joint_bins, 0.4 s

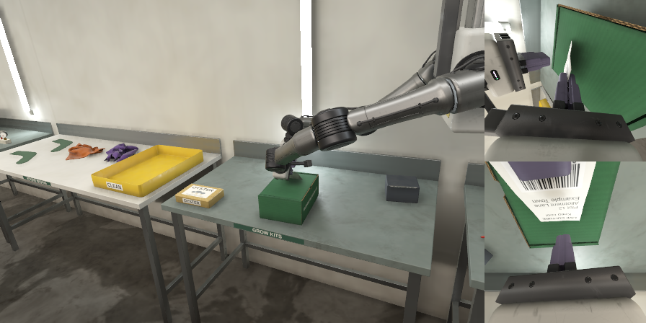R joints 47 10 -44 68 37 -100 -55, 604 -101 167, 0 0 -100, 100 2 0, 0. L joints 76 17 -115 60 -18 39 -9, 604 0 175, -3 -80 -59, 6 59 -80, 0. Torso joints 490. Base. Camera 300 1194 710, 36 -86 -36, -93 -35 -9

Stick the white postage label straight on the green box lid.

125 114 121 109 120 143 131 0 110 124 135 104 128 140 112 0 128 128 128 128
